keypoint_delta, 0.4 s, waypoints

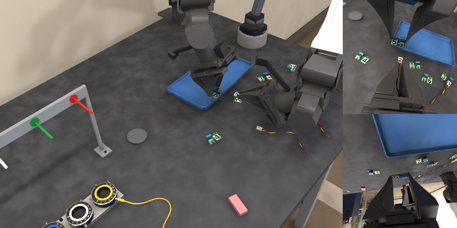R 79 578 696, 44 86 -25, 55 -3 84, 39. L 152 578 664, -68 60 43, 52 -2 85, 9. Camera 652, -3 69 72, 100 5 0

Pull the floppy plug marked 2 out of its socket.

R511503495515493501502495486 L510499497494496495503495511
